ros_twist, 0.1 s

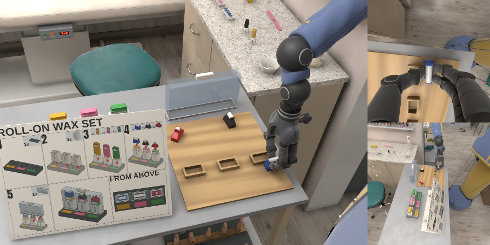R 458 -285 906, -2 2 -100, -90 44 3, 13, tips 0 -18 176, 15 17 178, -15 18 178. Base. Camera 119 511 1831, 48 -53 -70, -71 -71 5

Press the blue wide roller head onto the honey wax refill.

twist: {linear: {x: -0.027, y: 0.047, z: 0.003}, angular: {x: 0.00, y: 0.00, z: 0.00}}
gripper: {position: 0.000}
thumb: {thumb_x: 0.000, thumb_y: 0.000, thumb_z: 0.000}
index: {index_x: 0.000, index_y: 0.000, index_z: 0.000}
middle: {middle_x: 0.000, middle_y: 0.000, middle_z: 0.000}
cmd_vel: {linear: {x: 0.000, y: 0.000}, angular: {z: 0.00}}
